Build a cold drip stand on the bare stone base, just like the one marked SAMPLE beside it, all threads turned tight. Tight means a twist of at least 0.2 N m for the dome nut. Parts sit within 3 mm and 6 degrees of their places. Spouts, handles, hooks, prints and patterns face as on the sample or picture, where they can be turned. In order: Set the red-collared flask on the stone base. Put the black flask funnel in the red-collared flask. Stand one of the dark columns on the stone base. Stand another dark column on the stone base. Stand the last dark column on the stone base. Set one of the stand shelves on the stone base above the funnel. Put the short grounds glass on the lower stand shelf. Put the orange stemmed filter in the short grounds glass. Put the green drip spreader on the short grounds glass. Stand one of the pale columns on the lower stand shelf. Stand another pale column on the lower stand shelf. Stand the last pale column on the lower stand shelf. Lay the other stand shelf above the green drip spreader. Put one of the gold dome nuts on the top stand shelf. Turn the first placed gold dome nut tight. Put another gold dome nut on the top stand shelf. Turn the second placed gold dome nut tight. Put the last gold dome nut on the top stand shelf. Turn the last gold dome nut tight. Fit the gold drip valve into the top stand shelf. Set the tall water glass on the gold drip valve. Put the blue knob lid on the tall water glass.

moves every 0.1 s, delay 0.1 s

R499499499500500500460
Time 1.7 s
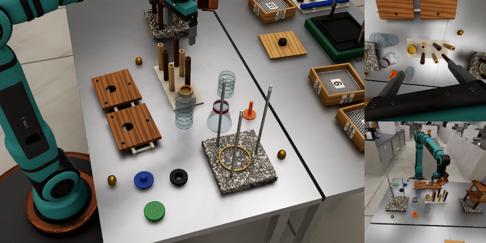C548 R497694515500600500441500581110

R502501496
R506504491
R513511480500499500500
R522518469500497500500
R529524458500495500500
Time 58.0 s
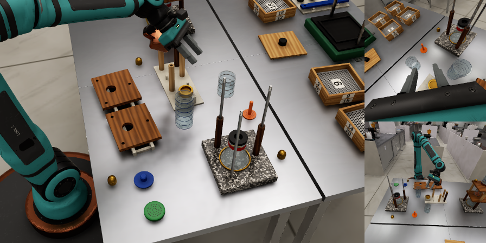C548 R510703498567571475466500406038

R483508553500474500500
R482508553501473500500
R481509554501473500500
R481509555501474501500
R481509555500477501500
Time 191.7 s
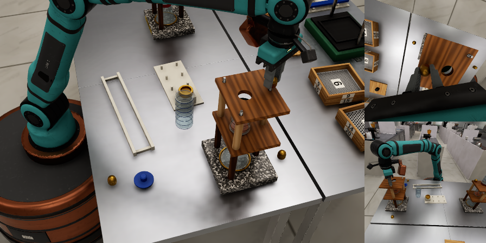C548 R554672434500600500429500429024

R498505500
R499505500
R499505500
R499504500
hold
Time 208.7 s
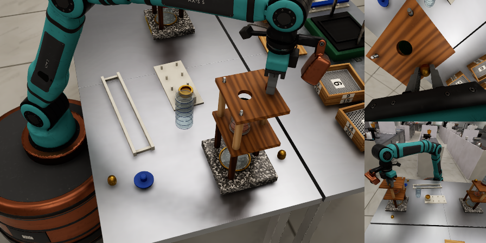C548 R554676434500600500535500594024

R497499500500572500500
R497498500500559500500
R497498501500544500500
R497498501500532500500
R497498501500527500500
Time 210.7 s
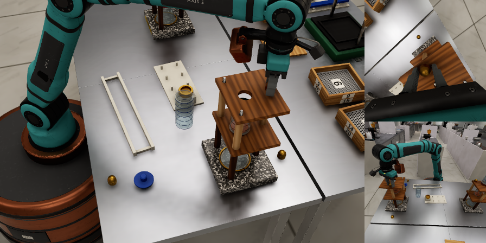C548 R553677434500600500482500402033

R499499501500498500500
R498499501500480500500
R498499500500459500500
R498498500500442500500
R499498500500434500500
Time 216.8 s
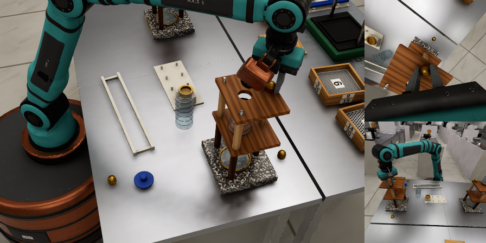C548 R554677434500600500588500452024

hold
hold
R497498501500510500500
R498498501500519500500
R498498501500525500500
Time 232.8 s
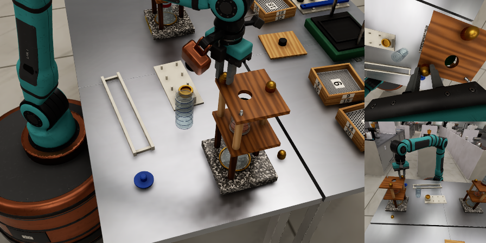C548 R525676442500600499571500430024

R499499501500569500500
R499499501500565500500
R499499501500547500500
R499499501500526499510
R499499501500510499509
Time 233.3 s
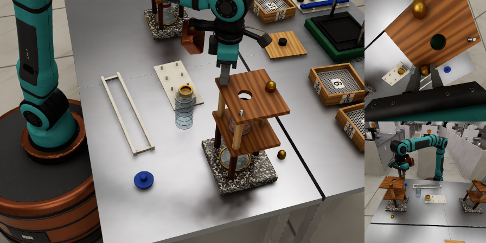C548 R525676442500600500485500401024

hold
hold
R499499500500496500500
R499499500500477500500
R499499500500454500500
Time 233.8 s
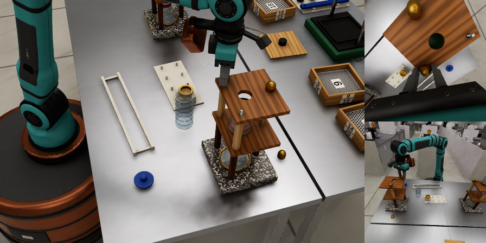C548 R525676442500600500482500402033

R498499500500437500500
R498498500500429500500
R498498501500427500500
R499498501500426500500
R499499501500426500500
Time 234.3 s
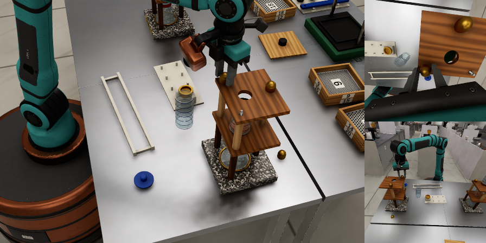C548 R525676442500600500565500424033

R499499500499426500500
R498499500499426500500
R498498500500426500500
R498498500500427500500
R499498500500427500500
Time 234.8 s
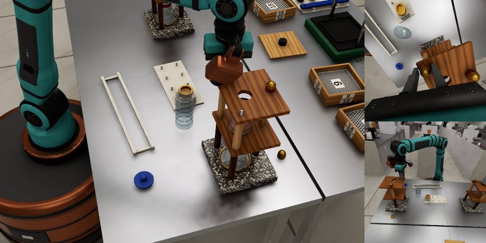C548 R525676442500600500598500519033

R499499500500427499500
R498498501500426499500
R498499500500426500500
R498498500500426500500
R499499500500426500500
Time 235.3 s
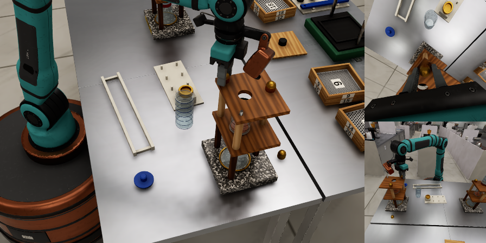C548 R525676442500600500533500594033

R499499500500427500500
R498498500500427500500
R498498500500427500500
R499498500500426500500
R499499500500426500500
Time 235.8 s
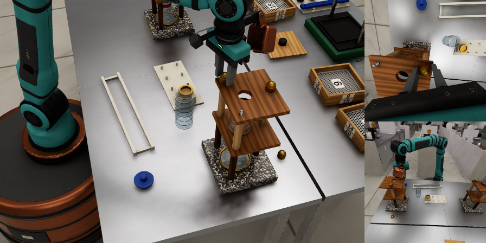C548 R525676442500600499435501576033

R499499500500426500500
R499499500500426500500
R498498500500426501500
R499498501500430501500
R499499501500450501500
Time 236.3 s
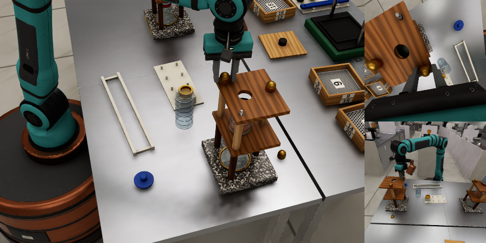C548 R525676442500600499402500481033

hold
R498499500500490500500
hold
R498498500
R499498500500500500479
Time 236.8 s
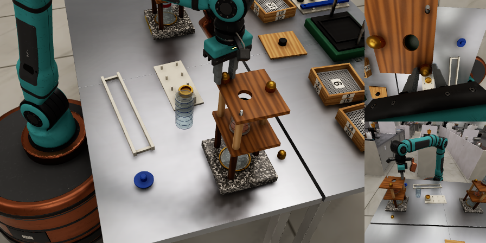C548 R525676442500600500414500449033

hold
hold
hold
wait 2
R499499500500522500500
R499499500500544500500
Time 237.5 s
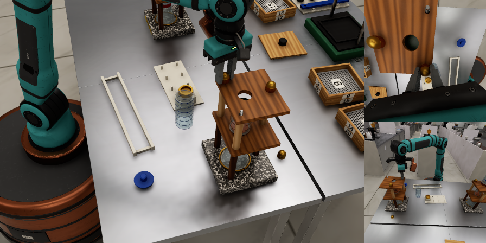C548 R525676442500600500414500449024

R499499500500562499500
R499499500500567499500
R499499500500568499500
R498499500500568499500
R498499500500568499500
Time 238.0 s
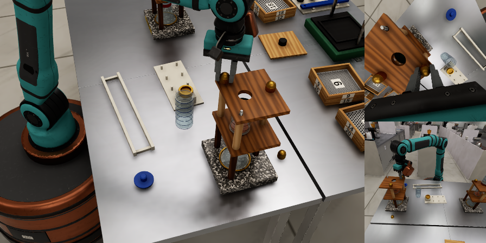C548 R525676442500600500405500532024

R498499500500568499500
R498499501500569499500
R498499501500569500500
R498499501500569500500
R498499501500568500500
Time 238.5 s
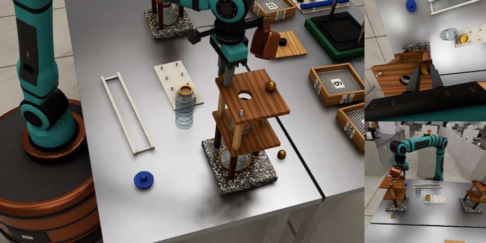C548 R525676442500600500473500596024

R498499501500568500500
R498499501500568500500
R498499501500569500500
R498499501500569500500
R498499501500569500500
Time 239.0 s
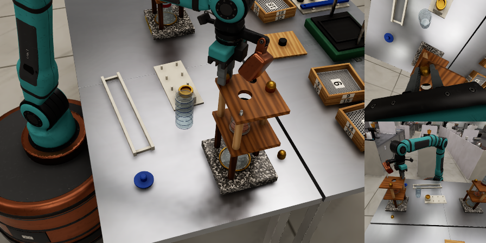C548 R525676442500600500564500577024

R498499502500568500500
R498499502500568500500
R498499502500568500500
R498499502500569500500
R498499502500569500500
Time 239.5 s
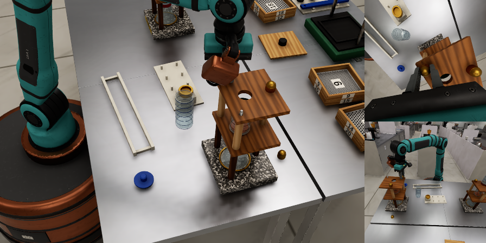C548 R525676441500600500600500490024

R499499502500569500500
R499499502500568500500
R499499502500568500500
R499499502500568499500
R499499502500569499500
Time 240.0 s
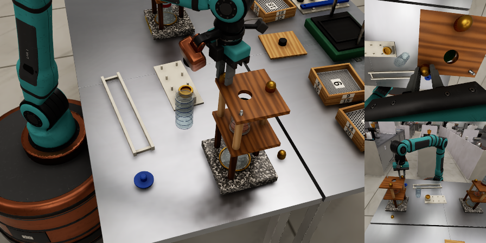C548 R525676442500600499548500412024

R499499501500565499500
R499499501500547499500
R499499501500526499510
R499499501500509499509
hold
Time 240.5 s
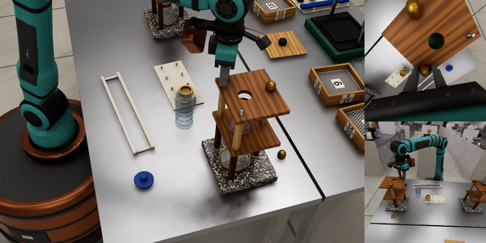C548 R525676442500600500479500402034

hold
R499498500500496500500
R499498500500477500500
R499499500500454500500
R499499500500437500500
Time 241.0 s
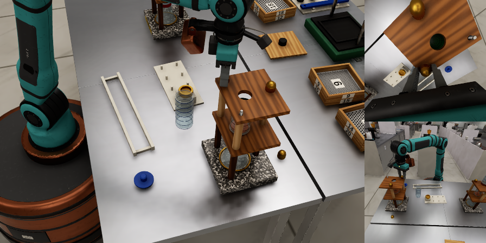C548 R525676442500600500491500400033

R498499500500429500500
R498498501500427500500
R498498501500426500500
R499498501500426500500
R499499500500426500500
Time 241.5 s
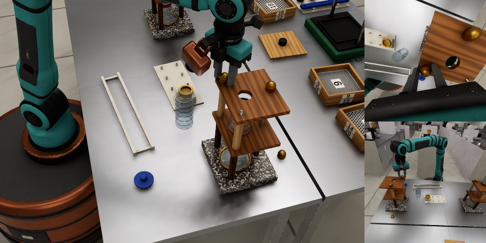C548 R525676442500600500579500439033

R499499500500426500500
R498499500500427500500
R498498500500427499500
R498498500500427499500
R499498500500426499500
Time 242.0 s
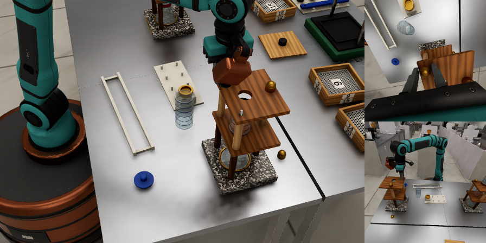C548 R525676442500600500593500538033

R499498500500426500500
R499499500500426500500
R498499500500426500500
R498499501500427499500
R498498501500427499500
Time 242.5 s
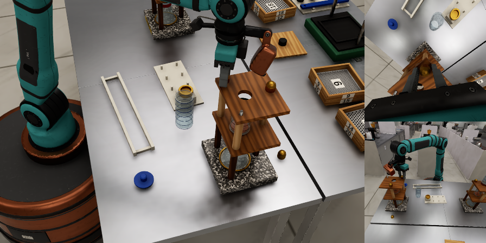C548 R525676442500600500513500599033

R499498500500427500500
R499498500500426500500
R499499500500426500500
R498499500500426500500
R498498500500426500500
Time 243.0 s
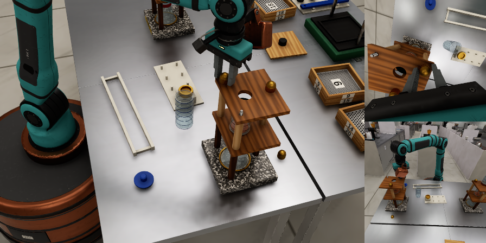C548 R525676442500600500421500561033

R499498500500426500500
R499499500500427500500
R499499500500431500500
R499499500500450500500
R499498500500472501500
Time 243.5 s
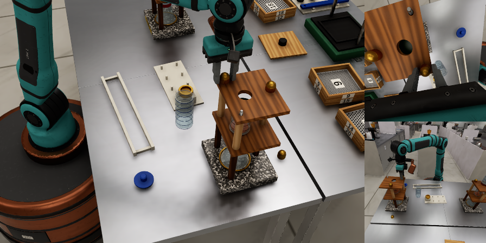C548 R525676442501600500407500465033

hold
hold
hold
R498498501500500499479
hold
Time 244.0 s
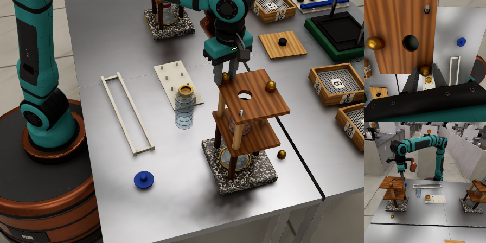C548 R525676442500600500413500450033

hold
R499499501500500500500
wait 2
R499499501500523500500
R499499501500547500500
R499499501500566500500
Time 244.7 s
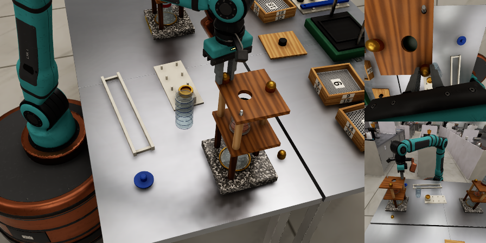C548 R525676442500600500408500460024

R499499501500572500500
R498499501500574500500
R498499501500574500500
R498499501500574500500
R498499501500574500500
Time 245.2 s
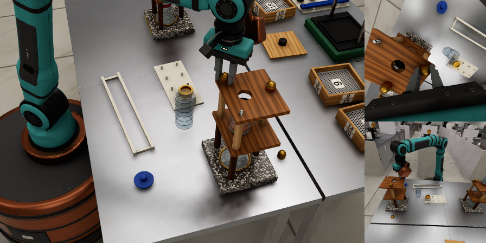C548 R525676442500600500417500556024

R498499501500575500500
R498499501500575499500
R498499501500575499500
R498499501500574500500
R498499501500574500500
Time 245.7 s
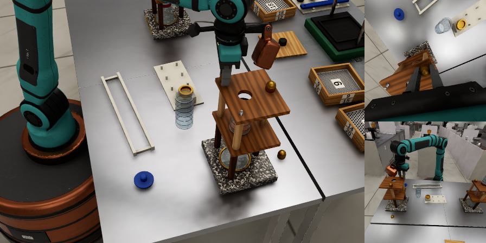C548 R525676442500600500507500600024

R498499501500574500500
R498499501500575500500
R498499501500575500500
R498499501500575500500
R498499501500574500500
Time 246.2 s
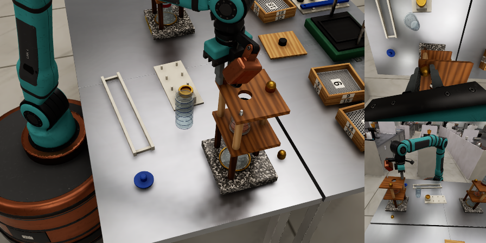C548 R525676442500600500590500544024

R498499501500574500500
R498499501500574500500
R499499501500574500500
R499499501500575500500
R499499501500575500500
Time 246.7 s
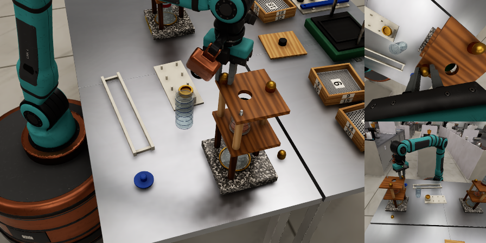C548 R525676442500600500583500444024

R499499501500575500500
R499499501500574499500
R499499501500570499500
R499499501500551499500
R499499501500529499510
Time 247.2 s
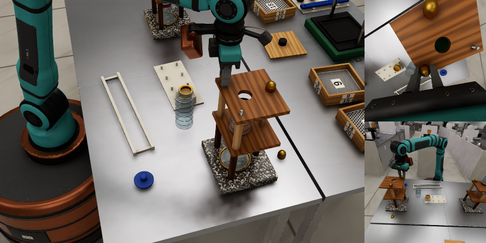C548 R525676442500600500504500400024

R499499501500511500509
hold
hold
R498498500500496499500
R498498500500477499500
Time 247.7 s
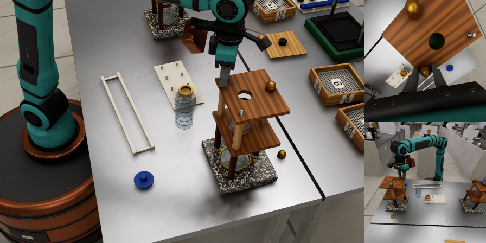C548 R525677442500600500480500402033

R498498500500454500500
R499499500500437500500
R499499500500429500500
R499499501500427500500
R498498501500426500500
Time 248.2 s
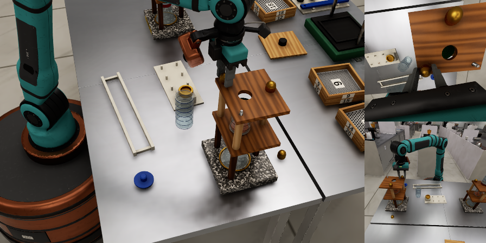C548 R525676442500600500548500412033

R498498501500426500500
R499499500500427500500
R499499500500427500500
R499499500500427499500
R498498500500426499500
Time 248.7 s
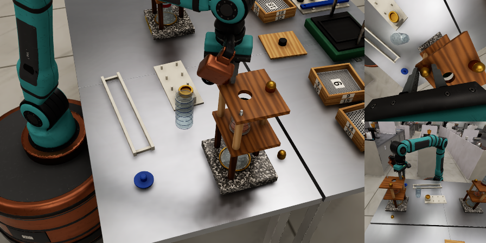C548 R525677442499600500600501497033

R498498500500426499500
R498498500499426500500
R499499500500426500500
R499499500500427500500
R499499500500427500500
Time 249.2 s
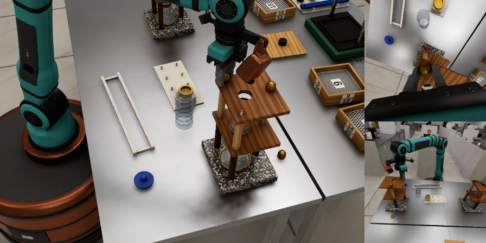C548 R525676442500600500552500585033

R498498500500427499500
R498498501500426500500
R498498500500426500500
R499499500500426500500
R499499500500426500500
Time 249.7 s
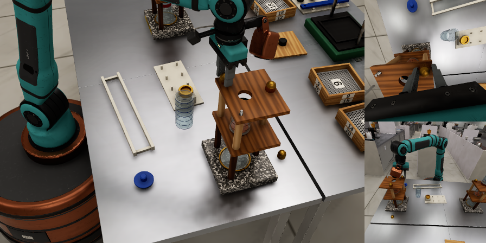C548 R525676442500600499462501592033

R499498500501426500500
R498498500500427500500
R499499500500427500500
R498499500500427500500
R499499501500430501500
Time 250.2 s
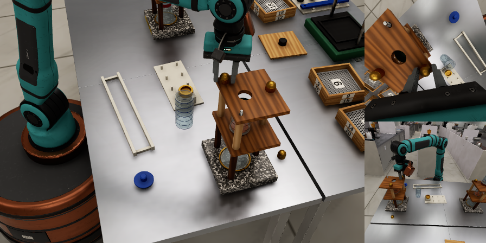C548 R525676442501600500400501503033

R499499500500449501500
hold
R498498500500490500500
hold
hold
